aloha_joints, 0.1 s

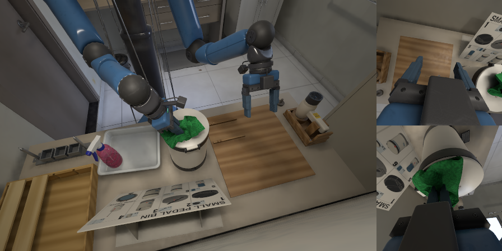R joints -33 41 67 21 -93 127, 565 196 1059, 1 42 -91, -100 0 -1, 10. L joints 34 20 109 16 -97 -22, 562 474 1112, 57 6 -82, 11 -99 0, 80. Torso joints 786. Base. Camera 891 220 1560, -56 2 -83, 10 99 -5
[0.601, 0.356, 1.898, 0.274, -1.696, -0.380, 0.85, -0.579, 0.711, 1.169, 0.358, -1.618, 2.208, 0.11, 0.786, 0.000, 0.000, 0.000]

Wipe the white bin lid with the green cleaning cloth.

[0.601, 0.358, 1.895, 0.274, -1.695, -0.381, 0.85, -0.588, 0.722, 1.139, 0.355, -1.604, 2.218, 0.05, 0.786, 0.000, 0.000, 0.000]
